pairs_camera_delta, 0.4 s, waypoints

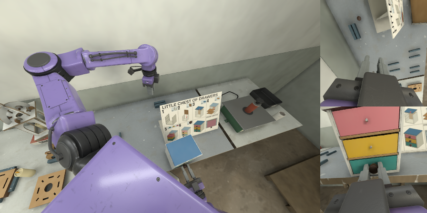R 152 369 645, -36 -76 54, 93 -33 16, 24. L -51 -90 611, 0 58 82, -21 80 -56, 24. Base. Camera 771, 0 -58 -81

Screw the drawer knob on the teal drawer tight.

R: position x=+0 y=+0 z=+0 rotation rx=+6.4 ry=+12.7 rz=-9.0 grip=+10 | L: position x=+0 y=+0 z=+0
